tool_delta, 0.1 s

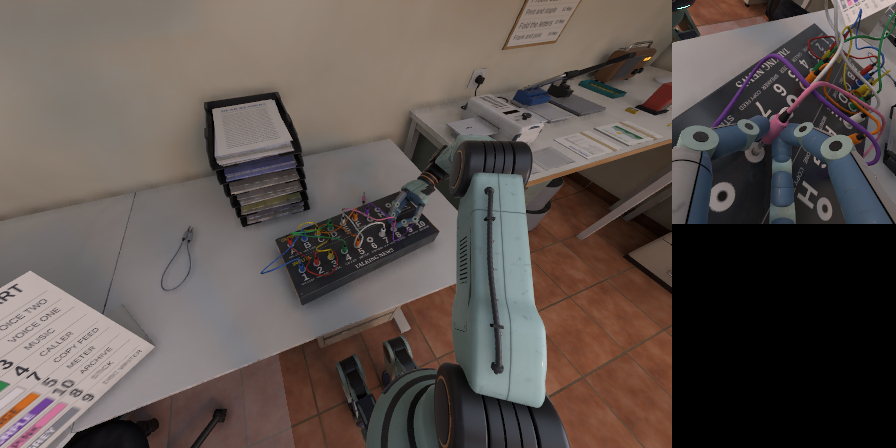R 184 559 458, -66 48 -58, -67 -3 74, 6, tips 0 -22 146, 4 2 146, -6 1 147. Base. Camera 1394, 0 79 62, 100 0 0

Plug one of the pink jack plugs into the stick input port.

R496500497500500500505t500513495i482491488m520491486 B500500500
